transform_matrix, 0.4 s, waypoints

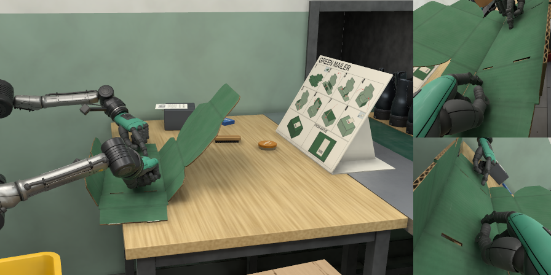R 470 -134 743, 27 22 -94, 38 87 31, 0, tips 33 78 95, 29 110 122, 6 40 64, -10 38 59, -22 38 55. L 526 180 739, 13 -26 -96, -42 86 -29, 0, tips 33 -78 94, 30 -113 120, 5 -40 64, -10 -37 59, -22 -37 54. Base. Camera 231 -1189 1211, 34 89 -29, 93 -36 0
right matrix: -0.883 0.382 0.271 0.470 0.443 0.870 0.217 -0.134 -0.153 0.312 -0.938 0.743; gripper: 0.000; thumb: 0.033 0.078 0.095; index: 0.029 0.110 0.122; middle: 0.006 0.040 0.064; ring: -0.010 0.038 0.059; little: -0.022 0.038 0.055
left matrix: -0.897 -0.423 0.129 0.526 -0.443 0.858 -0.261 0.180 0.000 -0.291 -0.957 0.739; gripper: 0.000; thumb: 0.033 -0.078 0.094; index: 0.030 -0.113 0.120; middle: 0.005 -0.040 0.064; ring: -0.010 -0.037 0.059; little: -0.022 -0.037 0.054
base: 0.000 0.000 0.000

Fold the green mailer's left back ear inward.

right matrix: -0.888 0.380 0.260 0.472 0.434 0.878 0.201 -0.135 -0.152 0.291 -0.945 0.737; thumb: 0.033 0.078 0.094; index: 0.030 0.102 0.124; middle: 0.005 0.040 0.064; ring: -0.010 0.037 0.059
left matrix: -0.896 -0.427 0.121 0.522 -0.443 0.862 -0.244 0.181 0.000 -0.273 -0.962 0.734; index: 0.028 -0.107 0.122
